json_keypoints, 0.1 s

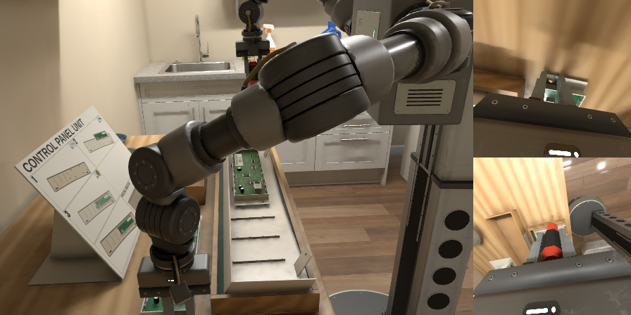R 419 -310 280, -1 0 -100, -99 -11 1, 28. L 521 500 18, 0 0 -100, 99 11 0, 22. Base. Camera 374 969 516, 8 -92 -38, -100 -7 -3
{"right": {"points": [421.3, -310.3, 399.8, 443.4, -307.5, 279.5, 395.5, -312.7, 280.2]}, "left": {"points": [520.6, 500.2, 138.1, 541.3, 502.4, 18.0, 499.9, 497.6, 18.1]}, "base": [0.0, 0.0, 0.000]}

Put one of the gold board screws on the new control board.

{"right": {"points": [421.2, -310.4, 400.0, 429.4, -309.1, 279.9, 409.5, -311.3, 280.2]}, "left": {"points": [520.7, 500.2, 164.8, 541.4, 502.4, 44.8, 500.0, 497.7, 44.9]}}
